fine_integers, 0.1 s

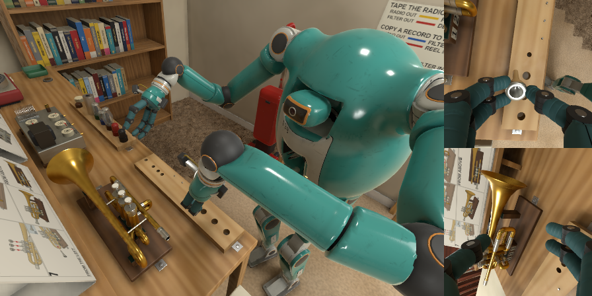R 555 -270 963, 72 39 -58, -37 -50 -79, 67, tips 0 -42 145, 12 42 147, -12 42 147. L 465 38 924, 1 -36 -93, -91 -39 14, 16, tips 0 17 145, 12 -17 146, -12 -15 146. Base. Camera 616 381 1397, -39 -67 -63, -88 46 6
55497,-26979,96268,-21091,8976,-7332,6701,0,-4235,14528,1151,4163,14696,-1151,4190,14671,46493,3772,92450,23765,-15301,2960,1587,0,1693,14460,1152,-1680,14600,-1151,-1527,14618,0,0,0

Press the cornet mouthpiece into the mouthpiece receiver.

55492,-26982,96238,-21097,8987,-7334,6745,0,-4258,14530,1151,4191,14698,-1151,4194,14665,47199,7292,92949,22561,-13695,4571,106,0,-794,13261,1152,156,13775,-1152,461,13744,-9,0,4
